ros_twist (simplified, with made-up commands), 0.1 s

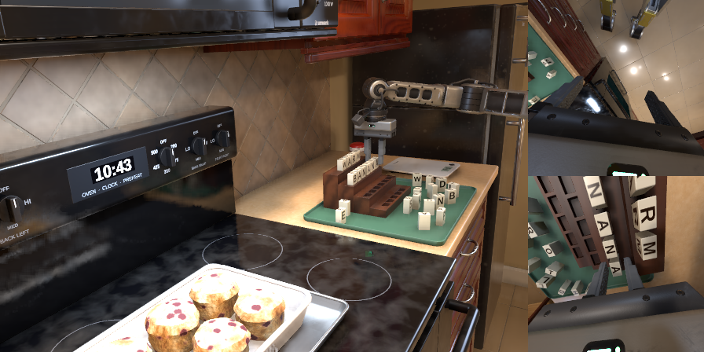R 380 -574 104, 0 0 -100, 66 -75 0, 29. L 280 -12 276, 0 0 -100, 0 100 0, 110. Camera 1006 612 470, -22 -93 -29, -97 25 -6

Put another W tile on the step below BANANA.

right_twist: {linear: {x: -0.024, y: 0.017, z: 0.083}, angular: {x: 0.00, y: 0.01, z: -0.27}}
right_gripper: {position: 0.029}
left_twist: {linear: {x: 0.000, y: 0.000, z: 0.000}, angular: {x: 0.00, y: 0.00, z: 0.00}}
left_gripper: {position: 0.110}
